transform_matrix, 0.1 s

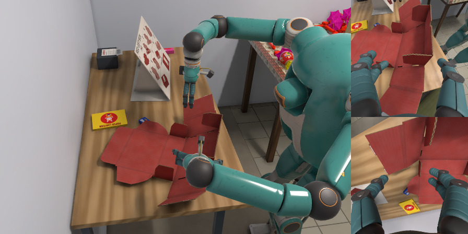R 483 -142 184, 2 -1 -100, 30 95 -1, 87, tips 0 -55 146, 12 49 147, -12 49 147. L 512 176 166, -15 -79 -60, -96 25 -10, 118, tips 0 70 146, 12 -76 145, -12 -54 147. Base. Camera 674 890 915, -10 -78 -62, -99 13 0
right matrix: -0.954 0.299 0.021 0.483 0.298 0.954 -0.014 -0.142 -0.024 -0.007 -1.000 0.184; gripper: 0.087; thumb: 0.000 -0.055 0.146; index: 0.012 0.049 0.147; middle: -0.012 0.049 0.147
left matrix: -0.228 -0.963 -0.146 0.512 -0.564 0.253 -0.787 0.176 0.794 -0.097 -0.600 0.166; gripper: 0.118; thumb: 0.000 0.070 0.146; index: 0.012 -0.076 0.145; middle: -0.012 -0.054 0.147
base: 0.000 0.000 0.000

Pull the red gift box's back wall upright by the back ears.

right matrix: -0.950 0.312 0.026 0.488 0.312 0.950 -0.018 -0.139 -0.031 -0.009 -0.999 0.181; gripper: 0.071; thumb: 0.000 -0.048 0.146; index: 0.012 0.037 0.147; middle: -0.012 0.038 0.147
left matrix: -0.315 -0.935 -0.162 0.519 -0.586 0.325 -0.742 0.175 0.747 -0.139 -0.650 0.175; gripper: 0.102; thumb: 0.000 0.064 0.146; index: 0.012 -0.064 0.146; middle: -0.012 -0.042 0.147
